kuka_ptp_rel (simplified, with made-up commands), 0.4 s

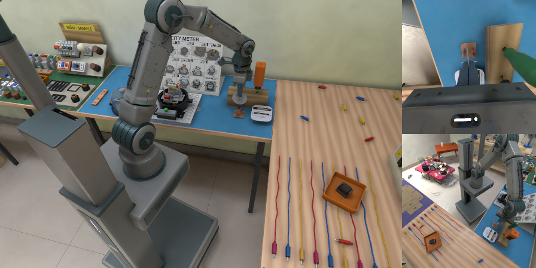R joints 6 29 -19 101 12 52 -136, 534 -178 125, 0 0 -100, 97 26 0, 0. Torso joints 455. Base. Camera -325 -520 824, 58 38 -72, 50 -87 -6

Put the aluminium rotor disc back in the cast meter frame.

PTP_REL {A1 -6.87, A2 -6.40, A3 -1.89, A4 3.29, A5 -1.91, A6 2.90, A7 5.82}
GRIP(0.0)
SET_torso({t1 1.1})
